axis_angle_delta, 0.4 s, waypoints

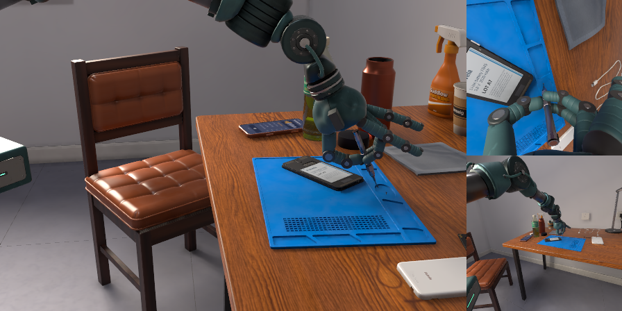R 712 520 52, 41 26 -87, 80 35 48, 0, tips 0 -10 127, 35 104 128, 12 6 130, -12 6 130, -35 90 140. Camera 1051 -299 404, -57 73 -37, 79 61 -1

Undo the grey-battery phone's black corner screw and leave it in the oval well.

position: -0.6 -0.2 0.2; gripper: 0.0; thumb: 0.0 0.3 -0.2; index: 0.0 0.0 0.0; middle: 0.0 -0.3 -0.1; ring: 0.0 -0.3 -0.2; little: 0.0 0.2 -0.1
